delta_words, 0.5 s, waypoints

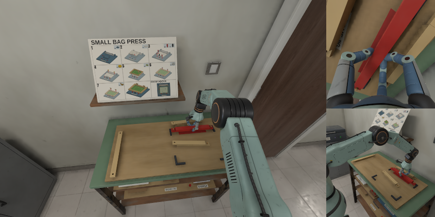R 207 694 591, -13 99 -9, -12 7 99, 20, tips 0 -26 147, 7 13 141, -7 13 141. Base. Camera 741, 0 66 75, 100 0 0

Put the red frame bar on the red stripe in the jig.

R right 3 down 8 away 1 tipnear 1 ccw 1 tipleft 2 close 15t500524489i491486492m509486492 B500500500
